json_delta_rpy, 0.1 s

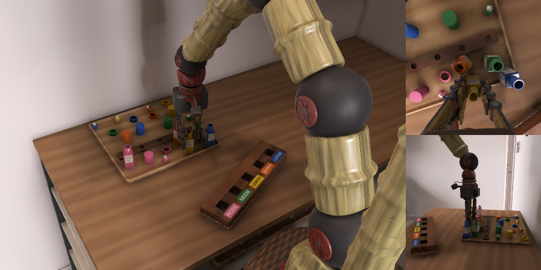R 575 -224 56, 1 0 -100, -58 -82 -1, 25. Base. Camera -36 504 878, 47 -61 -65, -77 -63 4

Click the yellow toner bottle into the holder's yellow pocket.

{"arm": {"position": {"x": 0.1, "y": -0.2, "z": 7.8}, "grip": 0.13}}
